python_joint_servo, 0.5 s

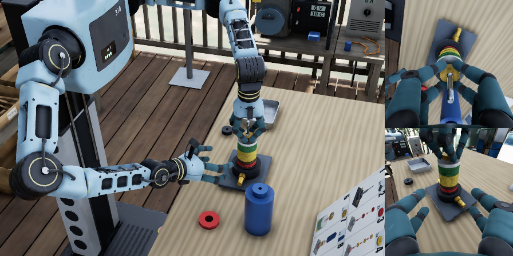R joints 28 59 -73 110 29 2 107, 438 -74 113, 51 78 -36, 83 -55 0, 74, tips 18 -45 131, 19 45 131, -19 45 131, -19 -45 131. L joints 87 13 -103 76 90 -75 -95, 501 21 156, 0 0 -100, 93 36 0, 8, tips 20 13 129, 19 -11 129, -19 -7 130, -19 11 128. Torso joints 763. Base. Camera 739 -1009 1017, -29 73 -62, 94 34 -4
right.servo_j([0.487, 1.032, -1.276, 1.927, 0.502, 0.037, 1.876])
right.gripper.move(0.074)
right.move_thumb(0.018, -0.045, 0.131)
right.move_index(0.019, 0.045, 0.131)
right.move_middle(-0.019, 0.045, 0.131)
right.move_ring(-0.019, -0.045, 0.131)
left.servo_j([1.520, 0.230, -1.806, 1.330, 1.579, -1.317, -1.666])
left.gripper.move(0.008)
left.move_thumb(0.020, 0.013, 0.129)
left.move_index(0.019, -0.011, 0.129)
left.move_middle(-0.019, -0.007, 0.130)
left.move_ring(-0.019, 0.011, 0.128)
torso.move(0.763)
base.move(0.000, 0.000, 0.000)

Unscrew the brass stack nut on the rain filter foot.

right.servo_j([0.480, 1.026, -1.274, 1.919, 0.500, 0.040, 1.872])
right.move_index(0.019, 0.046, 0.131)
left.servo_j([1.524, 0.228, -1.816, 1.330, 1.583, -1.311, -0.339])
left.gripper.move(0.000)
left.move_thumb(0.019, 0.005, 0.126)
left.move_index(0.019, 0.001, 0.123)
left.move_middle(-0.019, 0.010, 0.121)
left.move_ring(-0.019, 0.000, 0.124)
torso.move(0.767)
